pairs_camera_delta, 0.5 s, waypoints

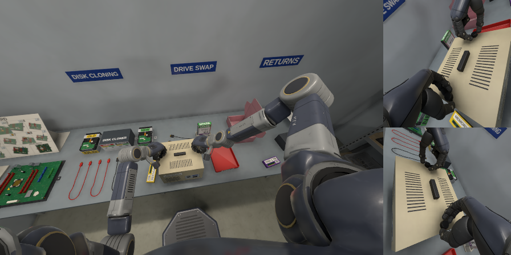R 40 138 755, -1 62 79, -83 -45 34, 20, tips 15 29 123, 23 65 125, 6 63 124, -10 42 58, -22 41 52. L -177 167 735, 0 61 79, -50 68 -53, 21, tips 15 -28 124, 24 -65 125, 5 -64 124, -10 -42 60, -22 -41 54. Base. Head -10 52. Camera 1677, 0 -61 -79

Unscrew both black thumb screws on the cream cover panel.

R: position x=-1 y=+1 z=+1 rotation rx=-0.3 ry=+38.5 rz=+49.3 grip=+4 thumb thumb_x=+0 thumb_y=-2 thumb_z=+1 index index_x=+0 index_y=+1 index_z=+0 middle middle_x=+0 middle_y=+2 middle_z=+1 ring ring_x=+0 ring_y=+0 ring_z=+5 little little_x=+1 little_y=-1 little_z=+6 | L: position x=+1 y=+0 z=+1 rotation rx=-0.1 ry=+38.6 rz=+49.7 grip=+2 thumb thumb_x=+0 thumb_y=+1 thumb_z=+0 index index_x=+0 index_y=-1 index_z=+0 middle middle_x=+1 middle_y=-2 middle_z=+1 ring ring_x=+0 ring_y=+0 ring_z=+3 little little_x=+0 little_y=+0 little_z=+4 | base forward=+0 left=+0 turn_left=+0.0 | head pan=+0.1 tilt=+0.0
